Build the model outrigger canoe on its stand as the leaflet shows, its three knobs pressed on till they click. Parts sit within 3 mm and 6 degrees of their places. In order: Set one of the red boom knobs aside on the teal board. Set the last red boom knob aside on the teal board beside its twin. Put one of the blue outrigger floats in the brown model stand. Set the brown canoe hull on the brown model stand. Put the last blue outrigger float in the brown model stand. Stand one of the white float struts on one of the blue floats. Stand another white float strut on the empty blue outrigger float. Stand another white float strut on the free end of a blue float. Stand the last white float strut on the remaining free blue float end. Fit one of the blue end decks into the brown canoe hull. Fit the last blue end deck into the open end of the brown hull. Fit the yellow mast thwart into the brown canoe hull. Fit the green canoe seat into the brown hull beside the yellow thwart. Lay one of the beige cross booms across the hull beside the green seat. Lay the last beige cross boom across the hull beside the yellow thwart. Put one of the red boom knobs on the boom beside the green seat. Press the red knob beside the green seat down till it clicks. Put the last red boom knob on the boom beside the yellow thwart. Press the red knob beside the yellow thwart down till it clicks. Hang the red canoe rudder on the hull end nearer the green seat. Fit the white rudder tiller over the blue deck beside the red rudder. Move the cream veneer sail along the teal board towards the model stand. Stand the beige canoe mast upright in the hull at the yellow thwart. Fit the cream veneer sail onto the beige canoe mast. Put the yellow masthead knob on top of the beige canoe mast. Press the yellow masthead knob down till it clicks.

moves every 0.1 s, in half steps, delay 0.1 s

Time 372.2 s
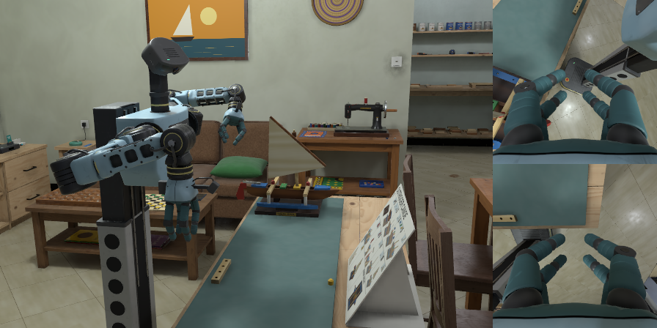C514 R466610535500600500478500402026t519479631i519521631m481521631r481479631e396578556 L487594753489574434404474486026t519521631i519479631m481480631r481520631e418562795

R621558577
R628562582
R631562585
R631562585
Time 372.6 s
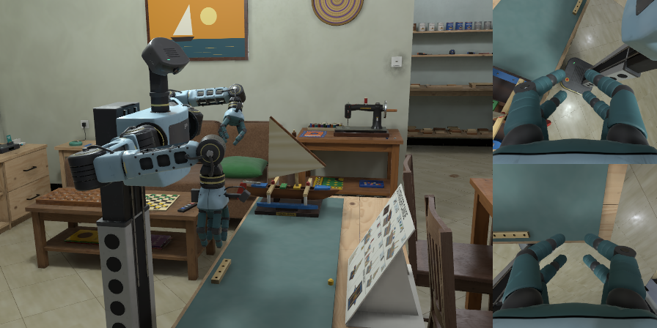C514 R484619545500600500478500402026t519479631i519521631m481521631r481479631e409574552 L488594753489574434404474486026t519521631i519479631m481480631r481520631e418562795

R631562585
R629564583e635490514
R629564583
R629562583
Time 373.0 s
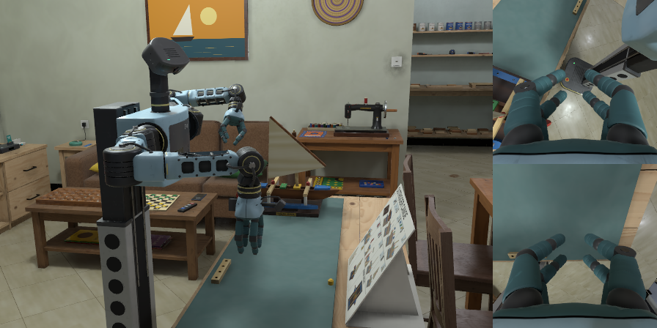C514 R506630558499600500478500402026t519479631i519521631m481521631r481479631e430573551 L488594753489574434404474486026t519521631i519479631m481480631r481520631e418562795

R629562583
R629562583
R628562584
R625560581
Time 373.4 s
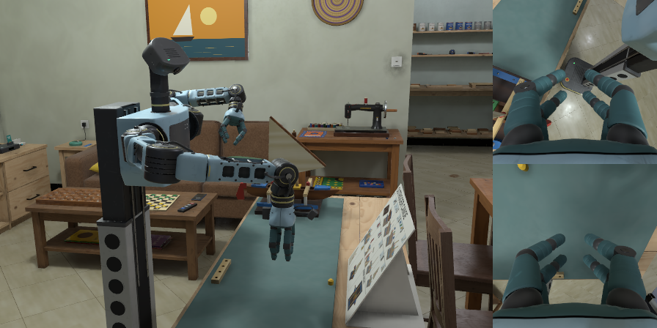C514 R528640571499600500478500402026t519479631i519521631m481521631r481479631e454574558 L488594753489574434404474486026t519521631i519479631m481480631r481520631e418562795

R616556576499498498500
R604550568
R584544556
R565540542499500496500
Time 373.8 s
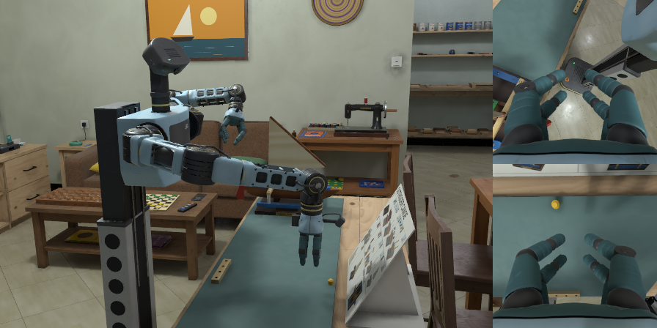C514 R548650583498600500479500402026t519479631i519521631m481521631r481479631e474579574 L488595753489574434404474486026t519521631i519479631m481480631r481520631e418562795

R540534527
R520526512
R505516503
R502508499
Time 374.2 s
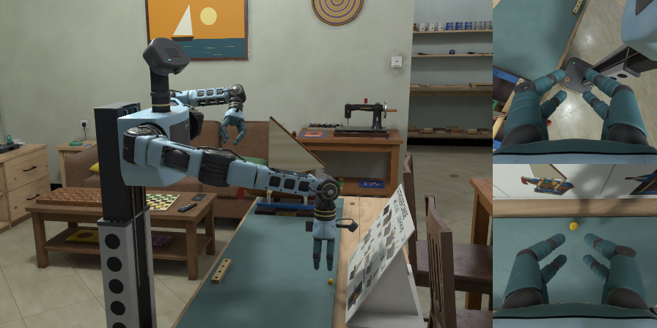C514 R556656589499600500479500402026t519479631i519521631m481521631r481479631e482584585 L488595753489574434404474487026t519521631i519479631m481480631r481520631e418562795

hold
hold
hold
hold
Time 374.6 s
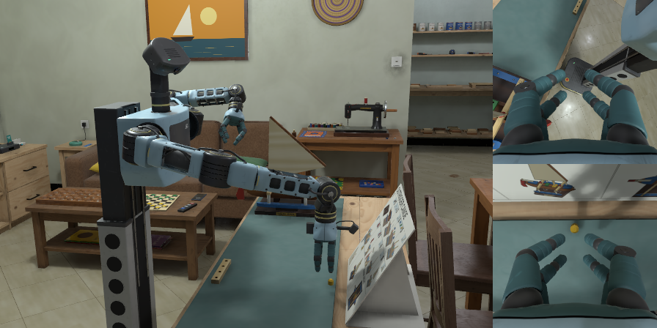C514 R557657589500600500479500402026t519479631i519521631m481521631r481479631e482585586 L488595753489574434404474486026t519521631i519479631m481480631r481520631e418562795

hold
hold
R496498495
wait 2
R496500498
hold
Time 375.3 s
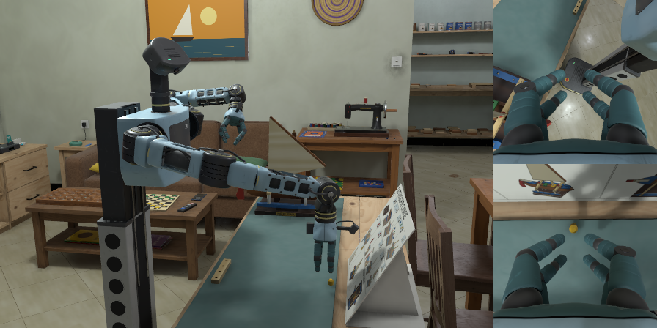C514 R557657589500600500479500402026t519479631i519521631m481521631r481479631e482585586 L488595753489574434404474487026t519521631i519479631m481480631r481520631e418562795

hold
hold
R498520501
R498542501
R498554501
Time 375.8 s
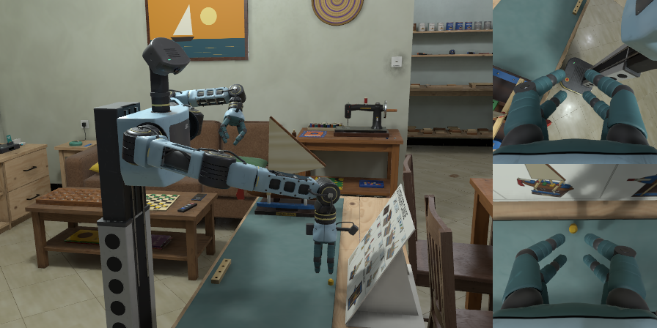C514 R557658589500600500479500402026t519479631i519521631m481521631r481479631e482585586 L488594753489574434404474487026t519521631i519479631m481480631r481520631e418562795

R498554501
R498542501
R497528500
hold
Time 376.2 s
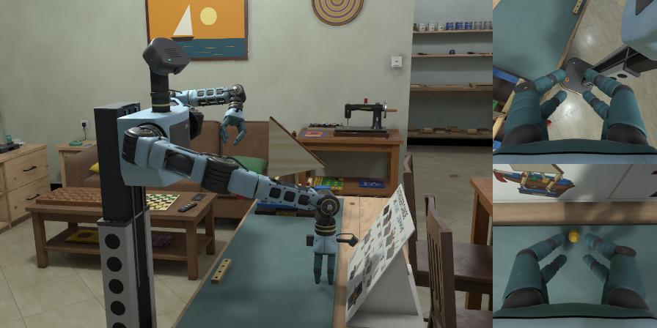C514 R557667589500600500479500402026t519479631i519521631m481521631r481479631e483590590 L488595753489574434404474487026t519521631i519479631m481480631r481520631e418562795

R496506498
hold
hold
hold
hold
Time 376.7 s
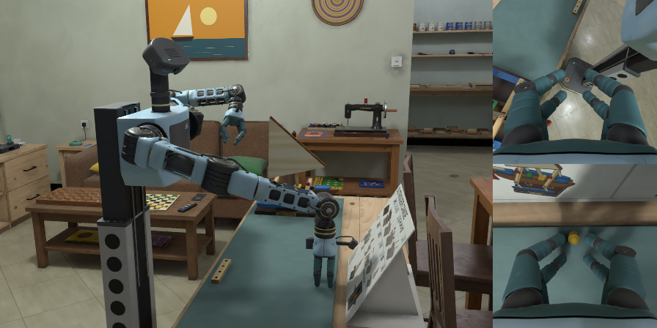C514 R557668589500600500479500402026t519479631i519521631m481521631r481479631e483591591 L488595753489574434404474487026t519521631i519479631m481480631r481520631e418562795

hold
Rt500505500i500495500m500495500r500506500
hold
Rt500505500i500495500m500495500r500506500
Rt500505500i500495500m500495500r500505500
Rt500502499i500497499m500497499r500503499
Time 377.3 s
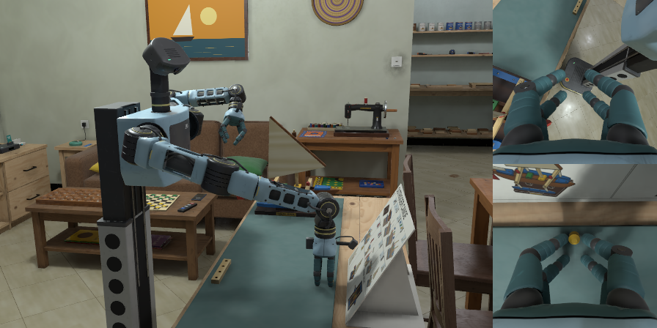C514 R557668589500600500479500402016t519484631i519517631m481516631r481484631e483591591 L488595753489574434404474487026t519521631i519479631m481480631r481520631e418562795

Rt500506498i500492497m500492497r500509497
Rt500509496i500486494m500487494r500514494
Rt500511496i500484494m500485494r500516493
Ri500485494r500511495
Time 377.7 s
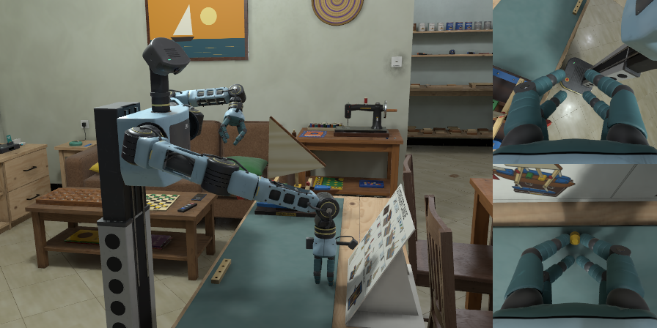C514 R557668589500600500479500402011t518487630i519514630m481507628r481494628e483591591 L488595753489574434404474487026t519521631i519479631m481480631r481520631e418562795

Rm500492497
R497488500i500485494
R497468500e503478487
R497448500
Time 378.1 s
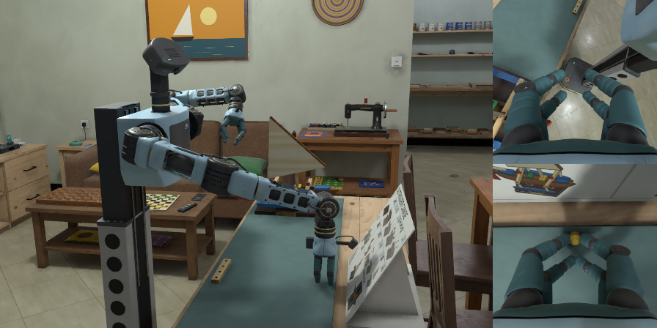C514 R557667589500600500479500402010t519487630i519514630m481507628r481495628e483591591 L488595753489574434404474487026t519521631i519479631m481480631r481520631e418562795

R497438500
R497440500
R497452500
R496468498
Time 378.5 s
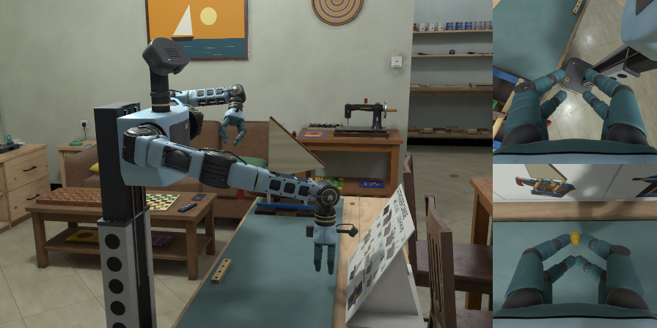C514 R557658589500600500479500402010t519487630i519514630m481506628r481495628e482585587 L488595753489574434404474487026t519521631i519479631m481480631r481520631e418562795

hold
R497492500
hold
hold
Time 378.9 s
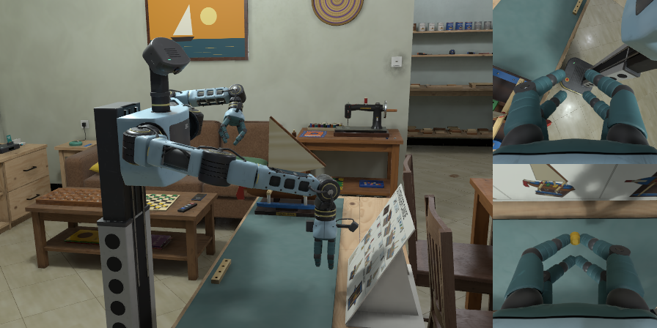C514 R557655589500600500479500402010t519487630i519514630m481506628r481495628e482583585 L488595753489574434404474487026t519521631i519479631m481480631r481520631e418562795

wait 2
B500504500
B500512500
R498498501 B500521500
B500529500
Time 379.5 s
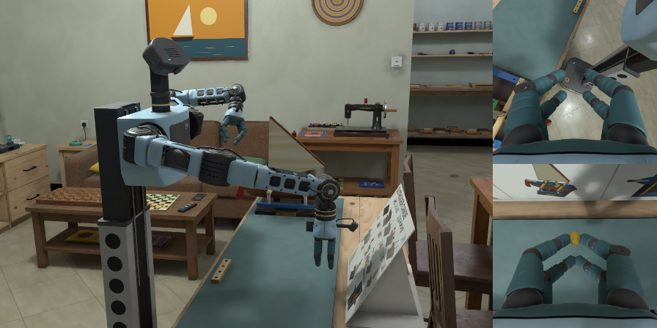C514 R557655590500600500479500402010t519487630i519514630m481506628r481495628e482583587 L488594754489575434404474486026t519521631i519479631m481480631r481520631e418562797

B500536500
B500543500
B500549499
B499554499
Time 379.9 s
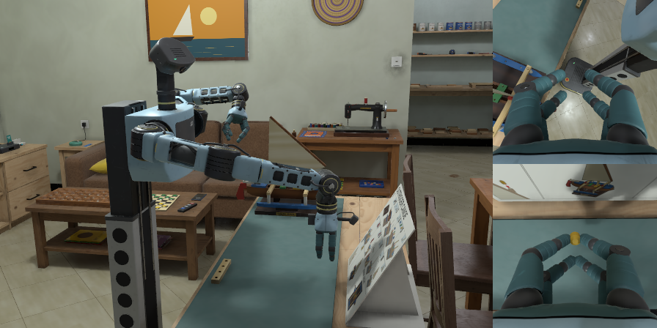C514 R560655605500600500479500402010t518487630i519514630m481506628r481495628e485583602 L491594769489574434404474486026t519521631i519479631m481480631r481520631e422562812

B499558500
B500561500
B500563500
B500564499
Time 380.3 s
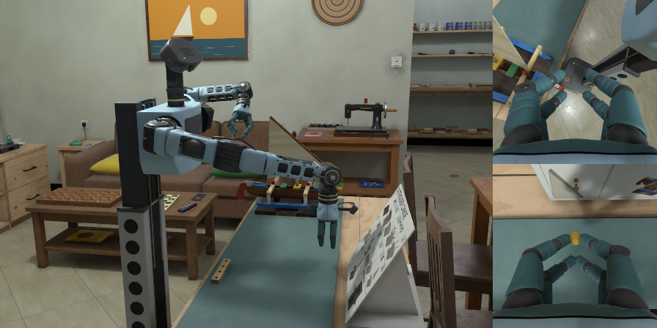C514 R565655629500600500479500402010t518487630i519514630m481506628r481495628e490583626 L497594794489574434404474487026t519521631i519479631m481480631r481520631e427562836

B500564500
B500563500
B499561500
B499557499
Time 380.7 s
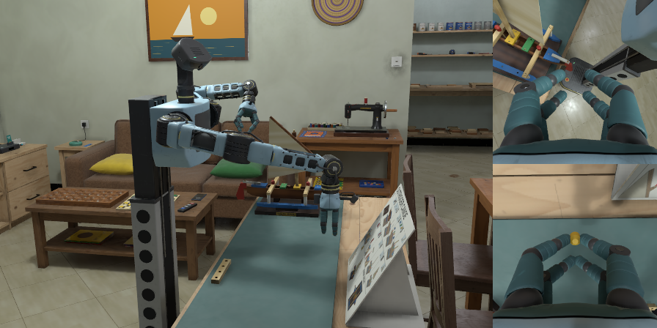C514 R571655656500600500479500402010t518487630i519514630m481506628r481495628e496583653 L503595821489574434404474487026t519521631i519479631m481480631r481520631e433562863

B500552499
B500546500
B500540500
B500533500
